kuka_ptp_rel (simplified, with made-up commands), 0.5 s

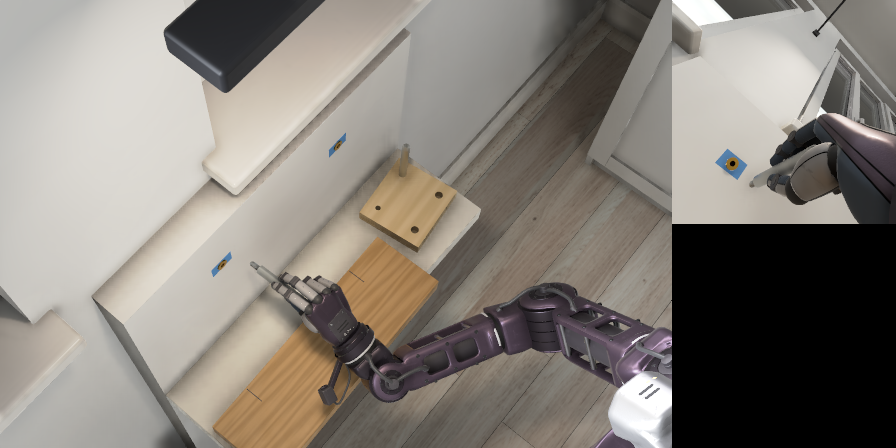R joints 38 17 -69 91 -81 -67 103, 582 11 235, 99 0 -13, 13 0 99, 6, tips 13 30 104, 20 48 105, 5 48 105, -8 36 47, -18 35 42. Torso joints 625. Base. Camera 189 351 1569, 27 -32 -91, -76 -65 0

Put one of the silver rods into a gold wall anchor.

PTP_REL {A1 0.79, A2 -6.01, A3 0.57, A4 -10.19, A5 -8.46, A6 -0.92, A7 6.35}
GRIP(0.0)
